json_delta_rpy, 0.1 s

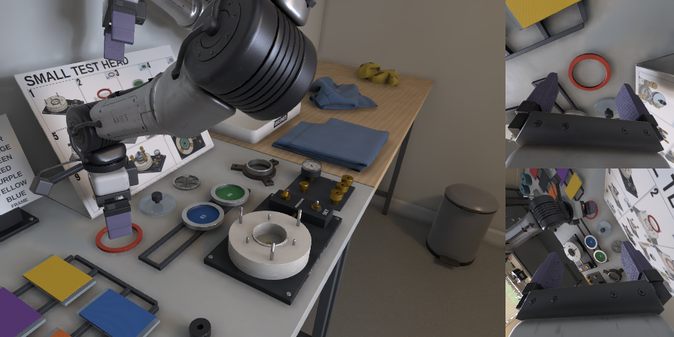R 375 42 315, 3 54 -84, 37 -79 -50, 94. L 373 240 60, 0 0 -100, 40 -92 0, 94. Base. Camera 204 797 464, -13 -87 -49, -99 11 6

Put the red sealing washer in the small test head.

{"left": {"position": {"x": -0.8, "y": -0.6, "z": -9.1}}}
